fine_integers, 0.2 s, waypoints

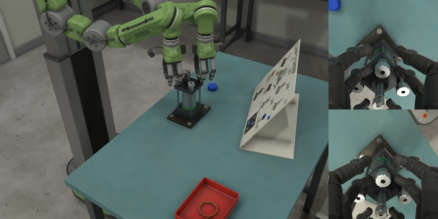R 527 -42 189, 0 0 -100, -76 65 0, 33, tips 18 -25 147, 18 24 147, -18 25 147, -18 -25 147. L 616 48 188, 0 0 -100, 76 -65 0, 34, tips 18 25 146, 18 -25 146, -18 -26 147, -18 26 147. Base. Camera 1224 -984 935, -49 62 -61, 81 59 -5
52690,-4217,18944,-13114,28547,27,3311,1829,-2469,14683,1842,2442,14691,-1842,2539,14670,-1842,-2536,14691,61583,4843,18808,28496,13140,29,3400,1844,2521,14627,1842,-2479,14635,-1842,-2576,14662,-1842,2583,14666,0,0,0

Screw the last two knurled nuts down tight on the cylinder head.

53394,-4643,18967,-19637,24536,36,3048,1829,-2269,14683,1842,2242,14691,-1842,2339,14670,-1842,-2336,14691,60836,5170,18822,24565,19544,30,3276,1844,2421,14627,1842,-2379,14635,-1842,-2376,14662,-1842,2383,14666,-7,-1,0
